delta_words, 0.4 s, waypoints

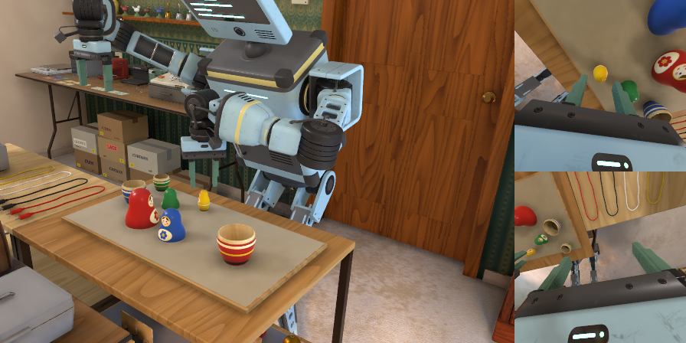R -455 244 1308, 0 100 0, -80 0 61, 110. L -126 458 1118, 0 100 -1, -97 0 -23, 46. Base. Camera 551, 1 35 94, 100 -3 0

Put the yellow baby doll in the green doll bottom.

R right 0 L down 4 tipaway 0
